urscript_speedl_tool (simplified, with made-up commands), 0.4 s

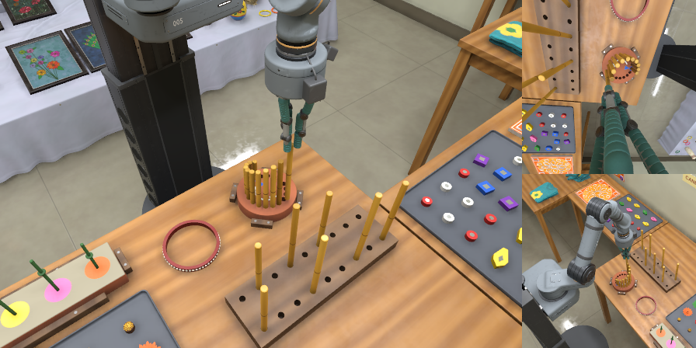R 56 530 546, 1 100 -2, -100 1 5, 11. Base. Camera 752, 0 75 66, 100 1 0

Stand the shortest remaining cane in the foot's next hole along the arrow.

speedl(in_tool([-0.010, 0.015, 0.007, 0.02, -0.01, 0.00]), a=5)
rq_move(241)
set_base([0.000, 0.000, 0.000])
